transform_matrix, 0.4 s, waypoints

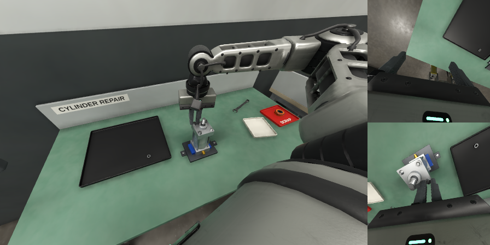R 362 -257 159, 0 1 -100, 44 90 1, 12. L 395 257 253, 0 0 -100, 0 -100 0, 110. Base. Head -33 45. Camera 108 -44 476, 59 -39 -71, -54 -84 0
right matrix: -0.897 0.442 -0.001 0.362 0.442 0.897 0.007 -0.257 0.004 0.005 -1.000 0.159; gripper: 0.012
left matrix: 1.000 0.001 0.000 0.395 0.001 -1.000 0.000 0.257 0.000 0.000 -1.000 0.253; gripper: 0.110
base: 0.000 0.000 0.000
head: -0.575 0.784

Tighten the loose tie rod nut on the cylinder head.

right matrix: -0.990 -0.139 -0.004 0.363 -0.139 0.990 0.005 -0.254 0.003 0.006 -1.000 0.159; gripper: 0.027
head: -0.573 0.784
